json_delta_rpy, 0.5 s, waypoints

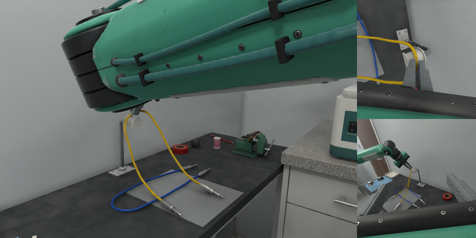R 393 -574 1224, 77 63 -7, 64 -77 -1, 110. L 732 -195 1059, 52 -11 -85, 75 -40 52, 5. Camera 226 400 1199, 51 -83 -21, -85 -52 1

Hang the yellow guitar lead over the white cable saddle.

{"right": {"position": {"x": -0.4, "y": 0.0, "z": 0.1}}, "left": {"position": {"x": 15.7, "y": -1.6, "z": -7.9}, "rotation": {"roll": -0.2, "pitch": -0.3, "yaw": 0.0}, "grip": 0.00}}
